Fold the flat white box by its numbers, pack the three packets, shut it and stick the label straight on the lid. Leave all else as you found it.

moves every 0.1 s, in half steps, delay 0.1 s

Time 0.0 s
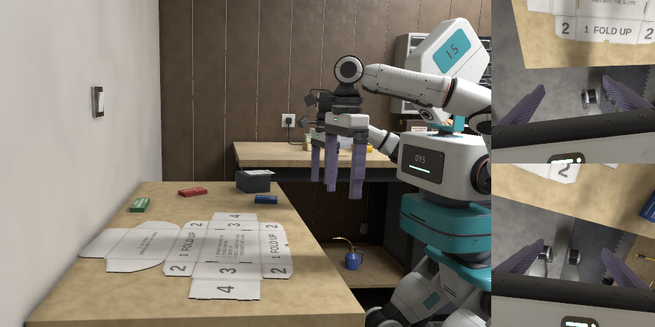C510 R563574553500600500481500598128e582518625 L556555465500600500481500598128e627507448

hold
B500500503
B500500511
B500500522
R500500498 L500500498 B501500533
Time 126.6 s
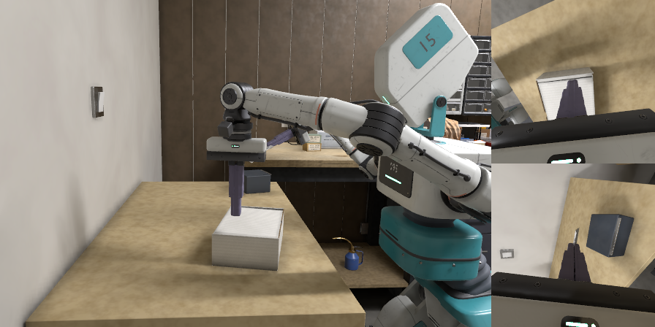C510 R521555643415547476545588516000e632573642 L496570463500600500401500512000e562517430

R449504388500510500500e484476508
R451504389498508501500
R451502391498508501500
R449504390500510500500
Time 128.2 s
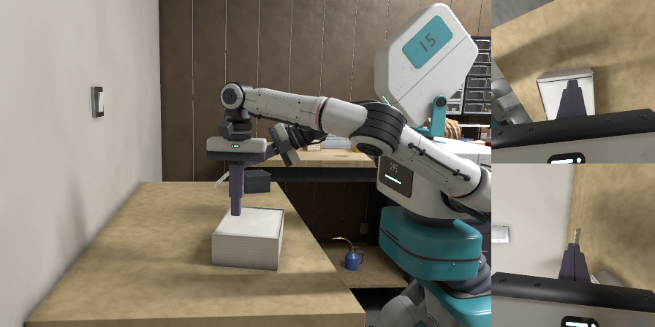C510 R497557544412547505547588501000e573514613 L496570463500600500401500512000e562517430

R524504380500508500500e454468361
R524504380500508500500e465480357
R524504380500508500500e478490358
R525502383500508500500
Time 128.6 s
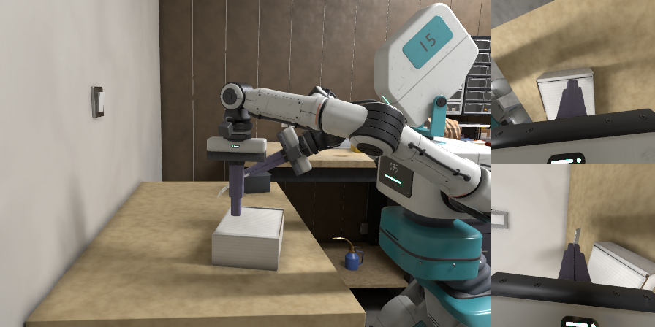C510 R502558517412547511547588497000e562506582 L496570463500600500401500512000e562517430

R524504386500508500500
R519504406500506500500
R515502434500504502500
R506500467
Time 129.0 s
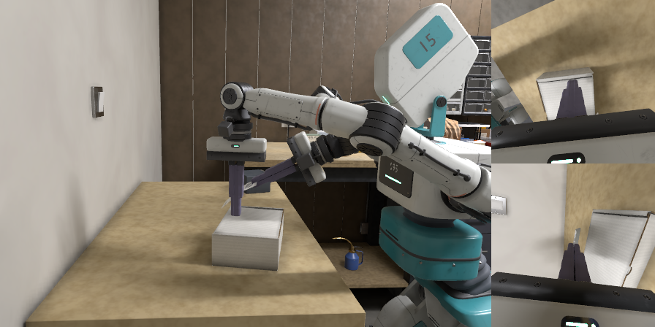C510 R506559494414547517547588494000e561507555 L496570463500600500401500512000e562517430

hold
hold
hold
R502514499
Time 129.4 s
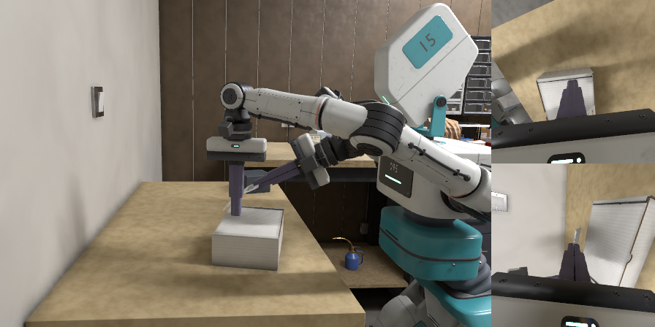C510 R507559489413547518546588493000e562508550 L496570463500600500401500512000e562517430

R508528500 L499502504
R517538498 L499504520
R525540498 L499508545
R528542497 L499514572500502500500
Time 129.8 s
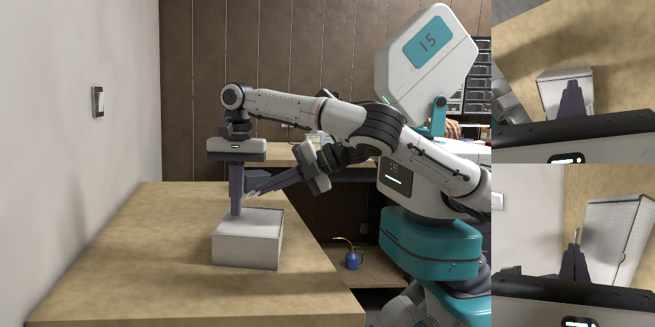C510 R509564489413547517546588493000e561510549 L496571465500600500401500512000e562517432

R526544496 L500518593
R521544497 L499522597500502500500e488510571
R516542500 L499524586e494510566
R511534499 L501530556
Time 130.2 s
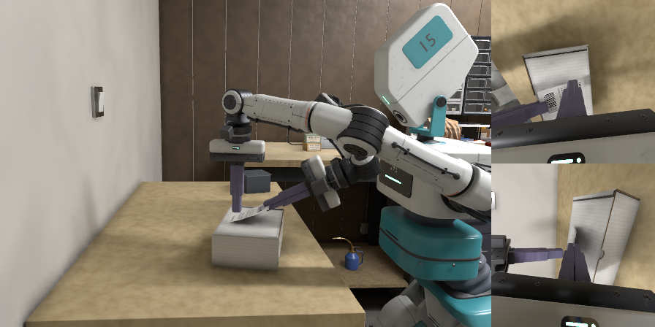C510 R514574488413546517546589494000e560513545 L496574483501600500401501514000e559519445

R507522498 L500536525
R502512499 L499534506
R502504499500500498510 L500524502
R502500500500500498509 L500510500
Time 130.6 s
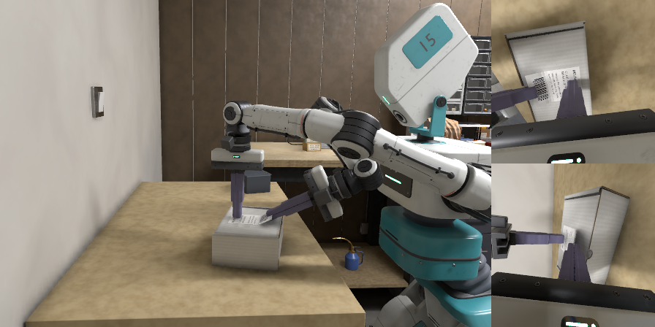C510 R516579488413546517546589493000e559515542 L496582491501600500401501514000e558522449

R502498500 L500508500
R500496500 L500508500500502500500
R500494498
R511492499
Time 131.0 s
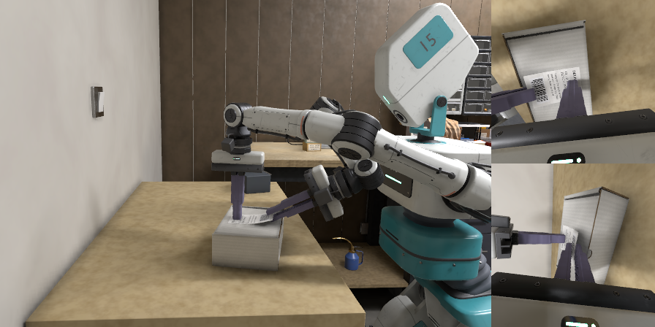C510 R516579488413547517547588494008e559515543 L496582491500600500401500514000e558522449

R523488500500500500540
R527478515500500494540
R524468535499500487540e507462545 L500506500500500500527
R516460562497500479538e504456583 L500492500
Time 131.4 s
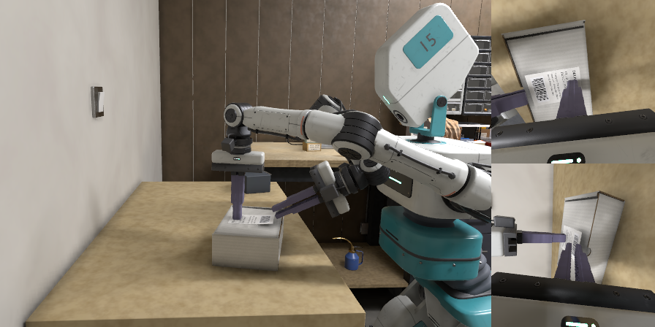C510 R521575489414548517548587494012e560513544 L496582491500600500401500514000e558522449

R508454582497502472500e498466615 L502478499
R503452594496502468500e501480630 L519468499
R504454590497500470500 L540468496
R504460573498500477500 L554474491
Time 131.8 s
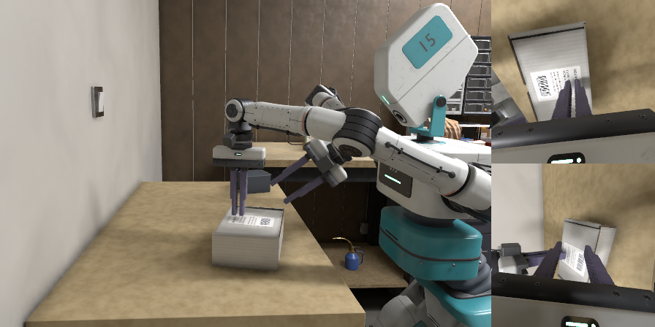C510 R523566505425564516564576491050e561506567 L498578491500600500401500514019e559519447

R503472552498502483500 L558482490
R500486527500502490500 L545502493500500498500
L525520498
L511534499
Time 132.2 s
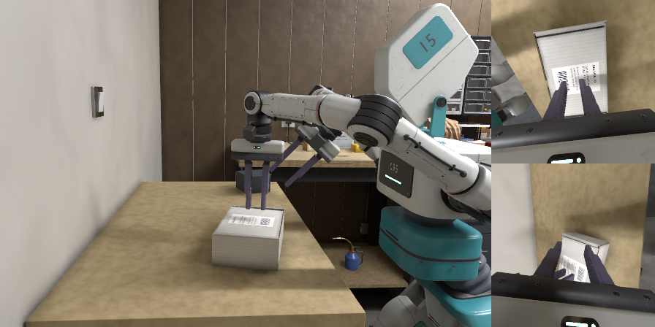C510 R524559517434574514574567490050e563506582 L509575489499600500401499514027e563513437

L502538499
L500532500
L498522500
L500510500
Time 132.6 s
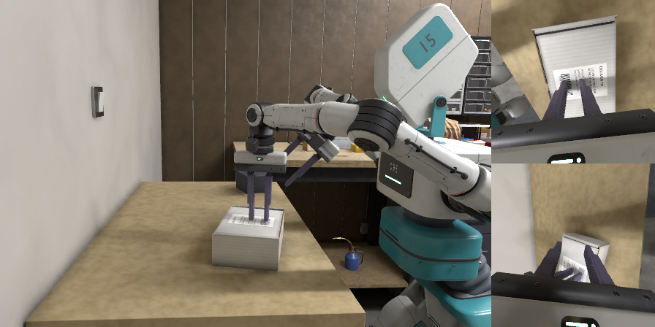C510 R524560517435574515574567490050e563506582 L510582489500600500401500514027e562515435

L500506500
L500492500
L500474498500500498523
L499446489
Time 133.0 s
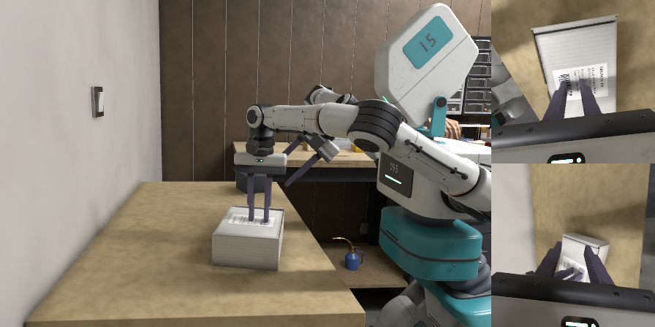C510 R524560517435574515574567490050e563506582 L510582489500600500401500514027e562515434

L494428476
L489432454e516474492
L487444437
L485450428
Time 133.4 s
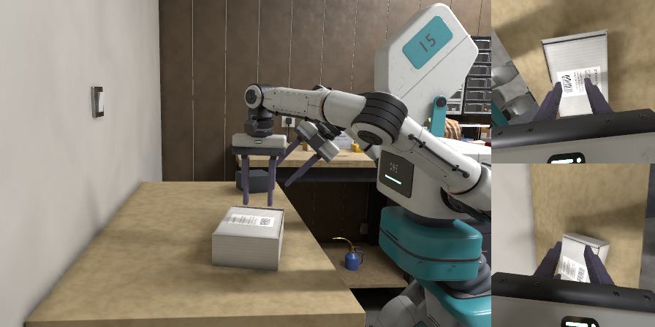C510 R524559517435574515574567490050e563505582 L509569483500600501401500514050e565511434

L484456430
L489466446
L493476463
L497488481
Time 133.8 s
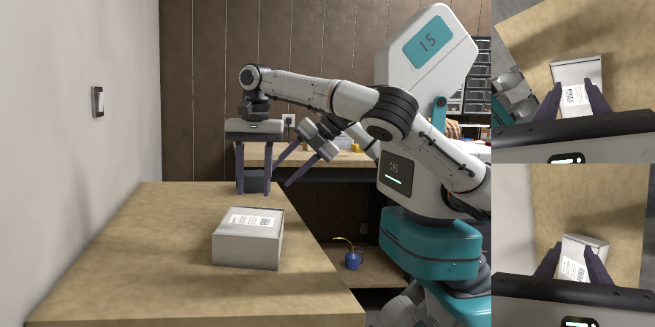C510 R524560517435574515574567490050e563505582 L506559469500600501401500514050e567509429

hold
hold
hold
hold
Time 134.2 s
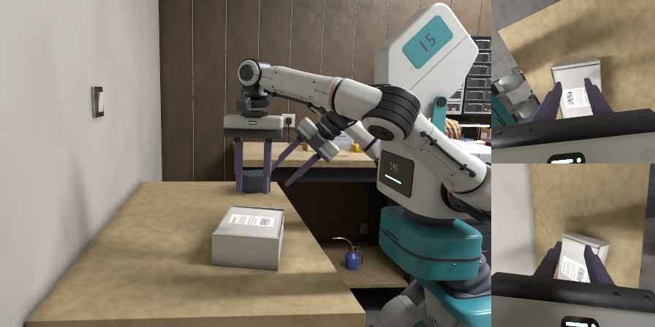C510 R524560517435574515574567490050e563505582 L505558467500600501401500514050e567509429

hold
hold
hold
hold
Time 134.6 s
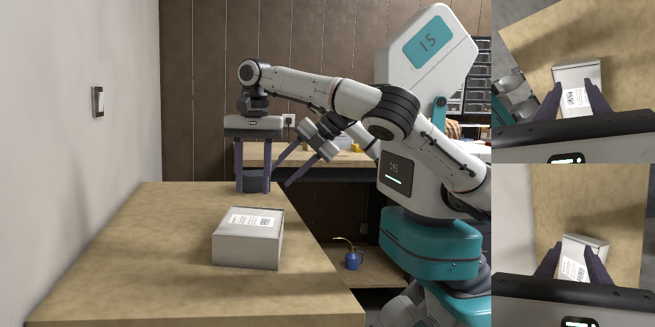C510 R524560517435574515574567490050e563505582 L505558467500600500401500514050e567509429

hold
hold
hold
hold
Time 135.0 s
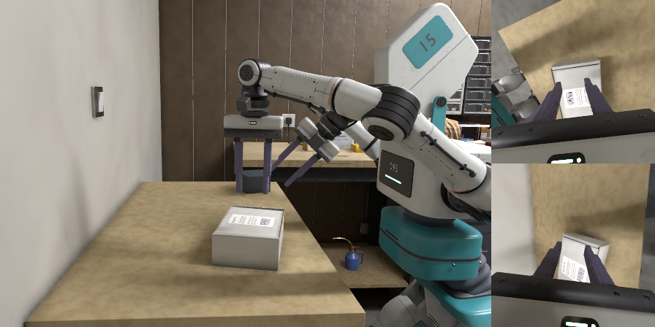C510 R524560517435574515574567490050e563505582 L505558467500600500401500514050e567509429

done
